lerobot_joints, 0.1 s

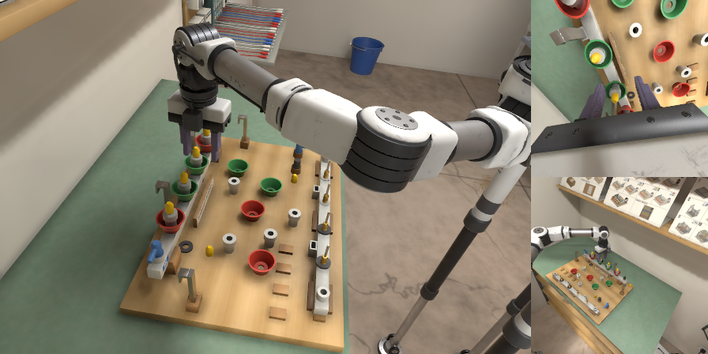R joints -43 99 89 83 81 92 56, 819 11 176, -1 0 -100, -99 11 1, 50. Torso joints 648. Base. Camera 638 628 652, 5 -77 -64, -99 -14 9
{"j1.pos": -43.1, "j2.pos": 98.8, "j3.pos": 89.4, "j4.pos": 83.3, "j5.pos": 81.1, "j6.pos": 92.0, "j7.pos": 56.1, "grip.pos": 45, "t1.pos": 647.9, "forward.pos": 0.0, "left.pos": 0.0, "turn_left.pos": 0.0}

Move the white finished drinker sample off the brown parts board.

{"j1.pos": -39.7, "j2.pos": 98.2, "j3.pos": 90.6, "j4.pos": 77.5, "j5.pos": 82.0, "j6.pos": 91.2, "j7.pos": 52.7, "grip.pos": 45, "t1.pos": 647.9, "forward.pos": 0.0, "left.pos": 0.0, "turn_left.pos": 0.0}
